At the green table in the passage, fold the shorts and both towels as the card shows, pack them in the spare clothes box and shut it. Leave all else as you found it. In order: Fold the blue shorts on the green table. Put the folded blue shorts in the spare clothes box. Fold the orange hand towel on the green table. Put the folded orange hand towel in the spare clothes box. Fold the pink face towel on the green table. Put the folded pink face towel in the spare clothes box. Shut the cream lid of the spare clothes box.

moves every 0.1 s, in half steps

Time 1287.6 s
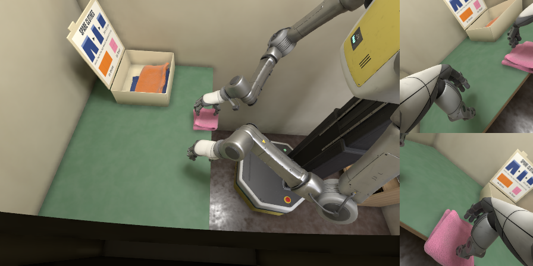C560 R515702395489599501401489506072t511506634i525595635m506594635r489594631e603646460 L509689330500600500594500466048t513482634i525417635m506417635r489416631e609651279

R541486498501500523500r500505500
R546490498501500525500
R543496497501500525500e547514510
R537502499501500525500e542510508
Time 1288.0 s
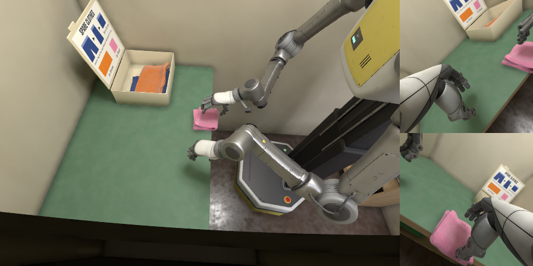C560 R523699394471596502404471506079t511504634i525599635m506598635r489599631e614649462 L509689330500600500594500466048t513482634i525417635m506417635r489416631e609651279

R534508500502500527500e541510504
R532512501500500527500
R532516501500500527500
R529518499502500527500
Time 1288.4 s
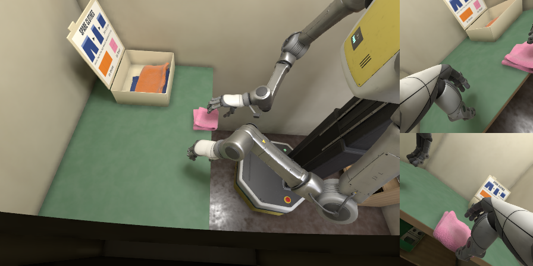C560 R529701394453588503412453505079t511504634i525599635m506598635r489599631e623652463 L509689330500600500594500466048t513482634i525417635m506417635r489416631e608651279

R525520499502500527500
R520520498501498525500
R521524500501498525500
R517524501501500525500
